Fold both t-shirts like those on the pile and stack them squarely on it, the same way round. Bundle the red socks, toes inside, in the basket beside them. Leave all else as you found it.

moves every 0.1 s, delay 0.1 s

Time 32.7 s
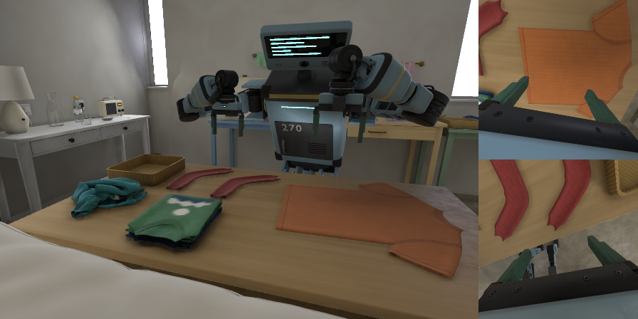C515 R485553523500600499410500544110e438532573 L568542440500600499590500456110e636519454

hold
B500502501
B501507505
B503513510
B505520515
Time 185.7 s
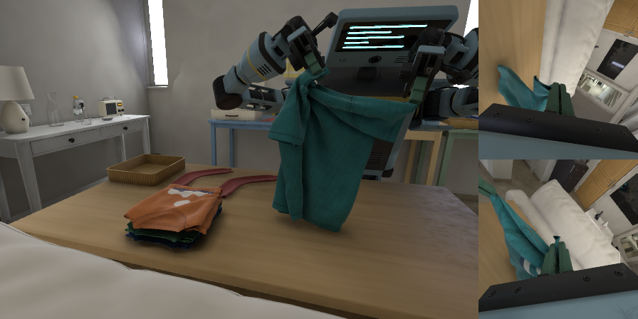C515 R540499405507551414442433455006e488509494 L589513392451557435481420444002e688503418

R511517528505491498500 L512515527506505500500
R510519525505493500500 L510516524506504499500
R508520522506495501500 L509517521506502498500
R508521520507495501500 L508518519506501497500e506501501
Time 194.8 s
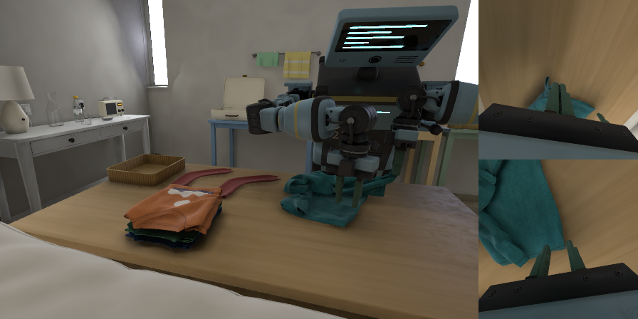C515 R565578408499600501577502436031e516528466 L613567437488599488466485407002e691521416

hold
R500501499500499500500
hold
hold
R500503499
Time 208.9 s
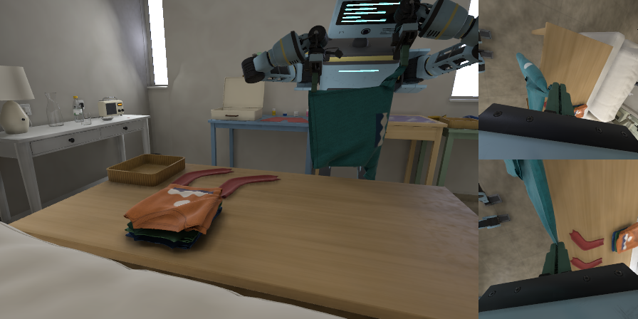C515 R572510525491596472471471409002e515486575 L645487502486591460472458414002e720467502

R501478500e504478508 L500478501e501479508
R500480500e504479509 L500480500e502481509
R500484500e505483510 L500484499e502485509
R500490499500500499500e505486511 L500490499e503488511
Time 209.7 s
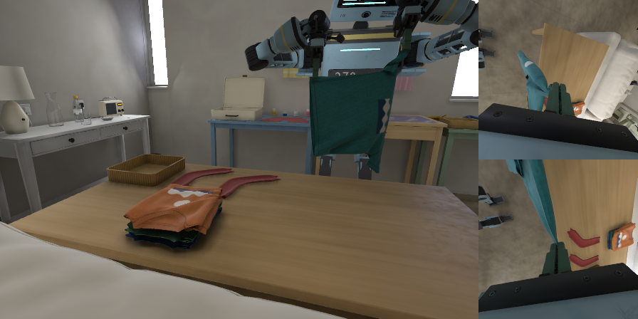C515 R572499525492596474470473408002e519475581 L645476501487591462471459413002e721457508

hold
L500498501
hold
hold
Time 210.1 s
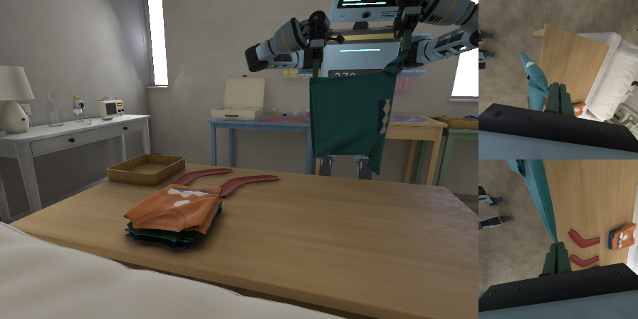C515 R572498525492596474470473408002e519474581 L645475501487591461471459413002e721456508

hold
hold
hold
hold
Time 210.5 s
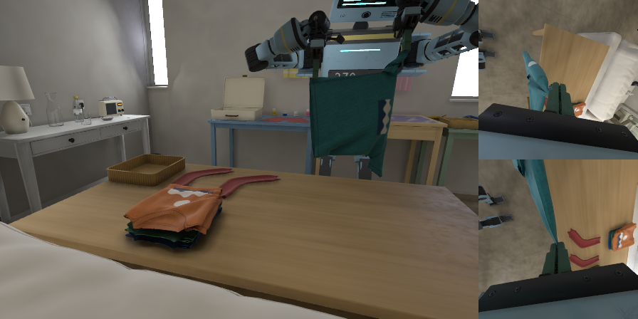C515 R572498525492596474470473408002e519474581 L645475501487591461471459413002e721456508

hold
hold
hold
hold
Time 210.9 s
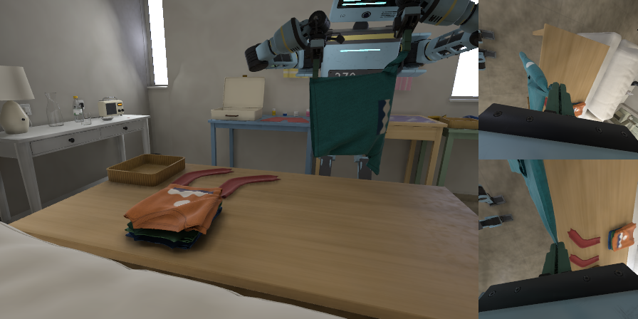C515 R572498525492596474470473408002e519474581 L645475501487591461471459413002e721456508

hold
hold
hold
hold
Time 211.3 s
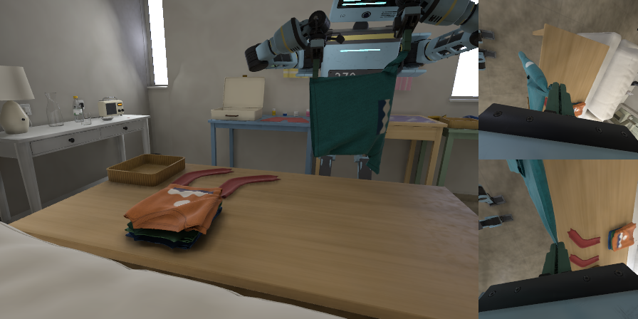C515 R572498525492596474470473408002e519474581 L645475501487591461471459413002e721456508

hold
hold
hold
hold
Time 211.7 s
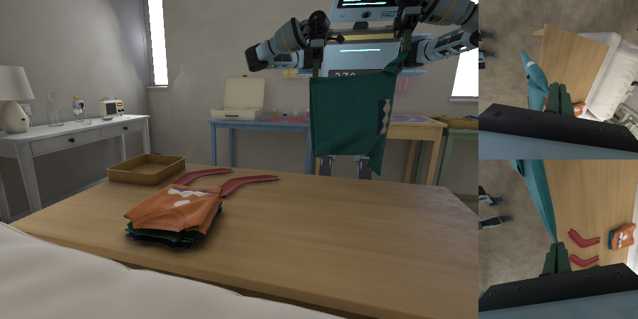C515 R572498525492596474470473408002e519474581 L645475501487591461471459413002e721456508

hold
hold
hold
hold
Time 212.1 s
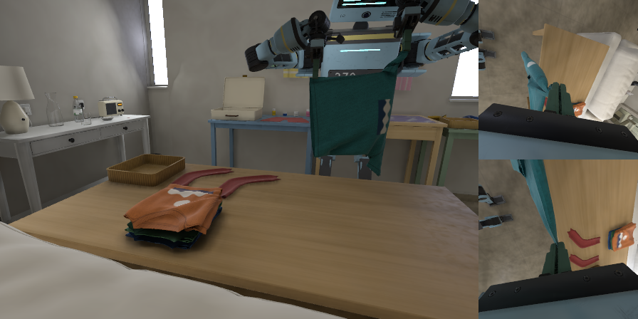C515 R572498525492596474470473409002e519474581 L645475501487591461471459413002e721456508

hold
hold
hold
hold
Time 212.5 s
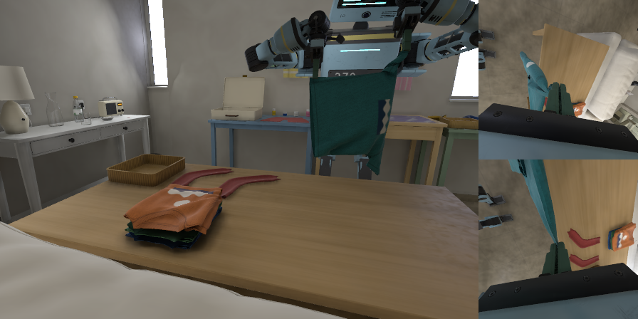C515 R572498525492596474470473409002e519474581 L645475501487591461471459413002e721456508

hold
hold
hold
hold
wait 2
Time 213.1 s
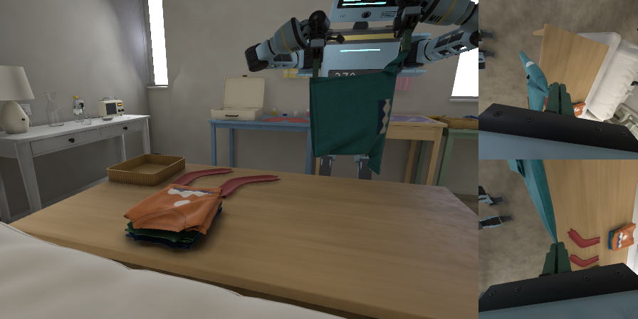C515 R572498525492596474470473409002e519474581 L645475501487591461471459413002e721456508

hold
hold
hold
hold
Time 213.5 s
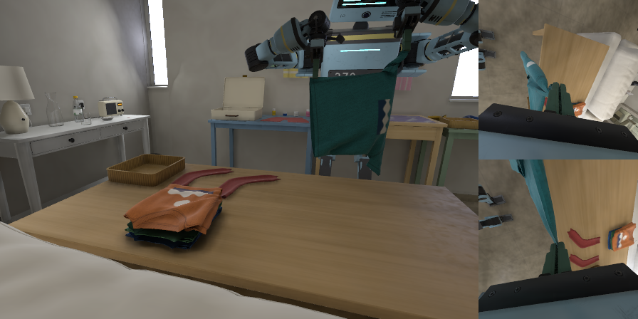C515 R572498525492596474470473409002e519474581 L645475501487591461471459413002e721456508

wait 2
R500498500 L501501500500503499500
R500496500499500500500e498492503 L501504500500507498500e506496502
R500494500498500501500e497488504 L501507499501511496500e509493504
R500493500497500501500e498488503 L501508499501514495500e510491504
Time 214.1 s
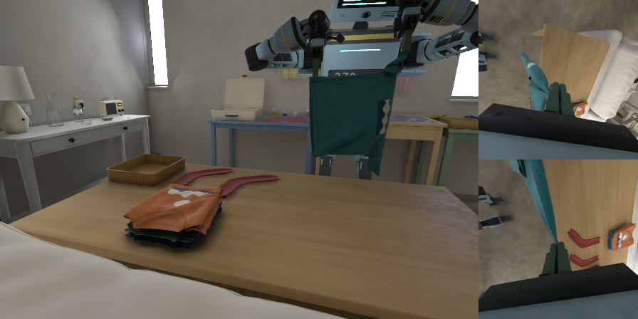C515 R572498525492596473471472409002e519473581 L645476501486591462466460415002e722456509

R500493500497501501500e498490503 L501509499501516495500e510493503
R500493500497501501500e498490502 L502510500501517494500e507498502
R501492500497500501500e499489503 L501508500500517494500
R501493500498500501500e499489502 L501510499500516494500
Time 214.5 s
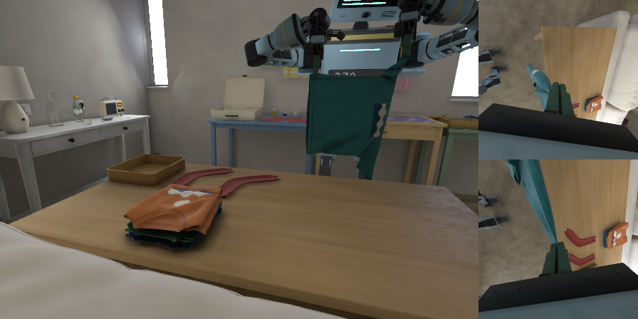C515 R572494525490595469470467410002e518468583 L646480501486593466444464425002e726453510

R500492500498500501500e499488502 L501510499501516494500
R501493499498500501500e499490502 L501511499501517494500
R501491499497500501500e500490502 L501509499500517495500
R501492500497500501500e500490503 L501509500500516495500
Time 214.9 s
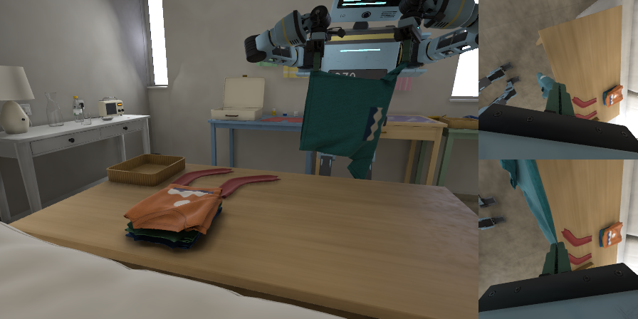C515 R572491525489593466471464411002e518463583 L646485500487595471424471442002e726456510

R501494500497500501500e499493502 L500511500501516494500
R501492499497500501500 L500510500501516494500
R502493499498500500500 L500511500501516494500
R502491499497500500500 L500509499500517494500
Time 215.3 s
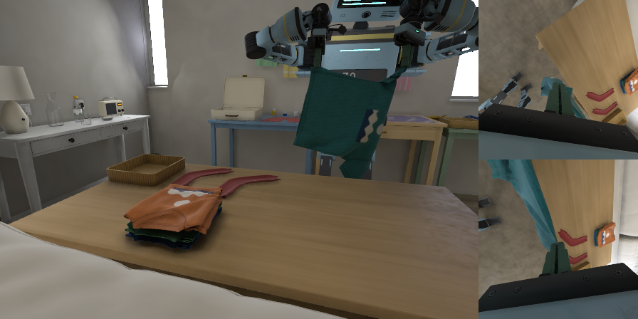C515 R573488525487592462472460413002e518460584 L646489500488596475410479462002e726458509

R502493500497500501500 L500510500501517494500
R502493500497500501500 L500511500501516494500
R502493500497500501500 L500511500500516494500
R502493499497500501500 L500511500500516495500
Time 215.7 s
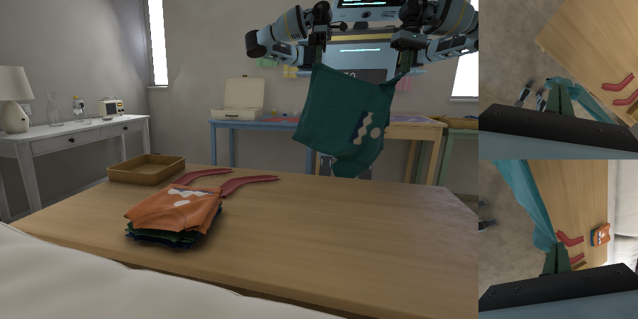C515 R574484524486589457472455415002e518458584 L646494500492597479401489489002e725461509

R502492499497500501500 L500511500501517496500
R502492499498500501500 L500510500502517496500
R503493499498500501500 L500510500502517497500
R503493499497500501500 L500511500501517497500
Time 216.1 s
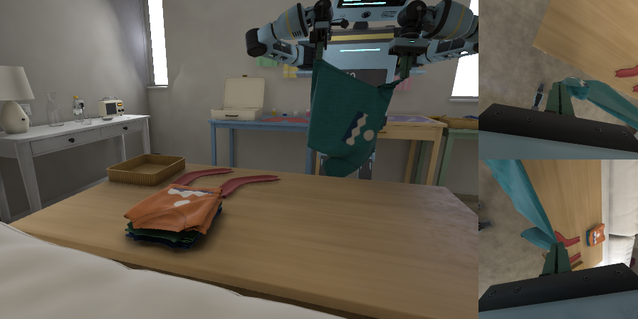C515 R574481524485588455473452416002e519457583 L646498500493598482401495511002e725463508

R504493499497500501500e502492500 L500512500501517497500
R504492499497500501500e502489501 L499511500502517498500
R505492499497500501500e502488501 L499511500502517498500
R505494499497500501500e503490500 L499512501502517498500
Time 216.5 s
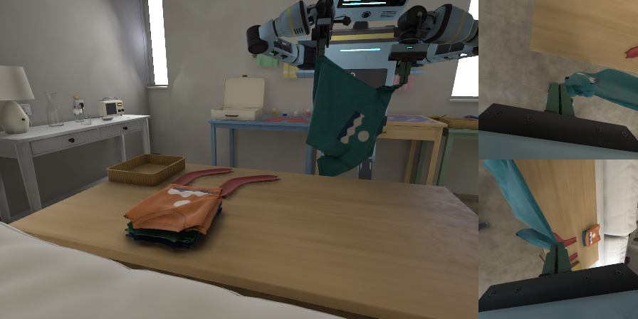C515 R576478523484586451474448419002e520453583 L646503500493599486407498537002e725465508

R506493498497500501500e504492498 L499511501502517498500
R506493498497500501500 L498511501502517497500
R506493498 L498512500502518497500
R506493498497500500500 L498512500501518498500
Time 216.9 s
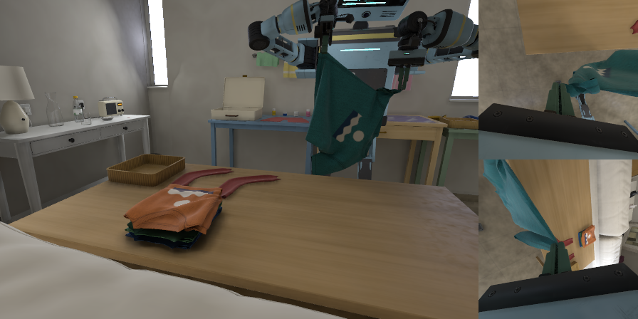C515 R579475523482583447475444421002e522449582 L646509500494599491422501562002e724469508

R507492497497500501500 L498512501501517498500
R508493498497500501500 L498512501502517498500e496502499
R508493498497500501500 L498512501502517498500
R508493498497500501500 L498512501502517498500
